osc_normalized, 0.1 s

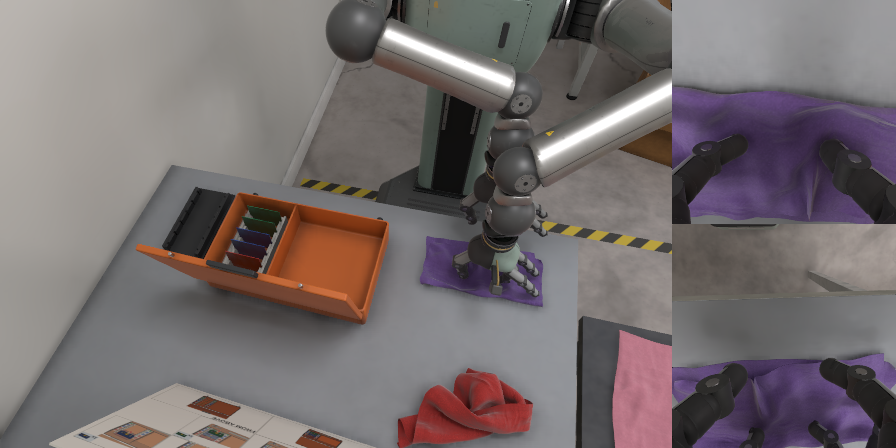R 445 112 66, 2 4 -100, -6 100 4, 50, tips 0 -35 145, 23 103 129, 0 33 146, -23 102 129. L 557 116 24, -1 -2 -100, 6 -100 2, 50, tips 0 35 145, 23 -102 129, 0 -33 146, -23 -102 129. Base. Camera 1040 26 896, -51 -23 -83, -29 95 -9

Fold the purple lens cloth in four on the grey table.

[0.000, 0.000, 0.000, 0.000, 0.000, 0.000, 0.20, 0.000, 0.000, 0.000, 0.000, 0.000, 0.000, 0.000, 0.000, 0.000, 0.000, 0.000, 0.000, 0.000, 0.000, 0.000, 0.000, 0.000, 0.000, 0.20, 0.000, 0.000, 0.000, 0.000, 0.000, 0.000, 0.000, 0.000, 0.000, 0.000, 0.000, 0.000, 0.000, 0.000, 0.000]
